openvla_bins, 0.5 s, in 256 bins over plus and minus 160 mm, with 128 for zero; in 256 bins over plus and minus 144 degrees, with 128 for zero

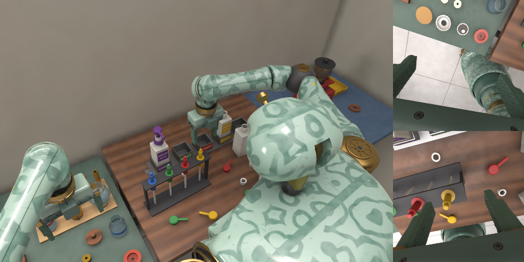R 27 19 1059, -2 70 71, 85 -36 38, 69. L -285 210 722, -1 71 71, 79 -42 44, 110. Base. Camera 993, 2 -71 -71

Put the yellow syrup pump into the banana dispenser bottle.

121 143 119 128 128 128 159 128 128 128 128 128 128 255 128 128 128
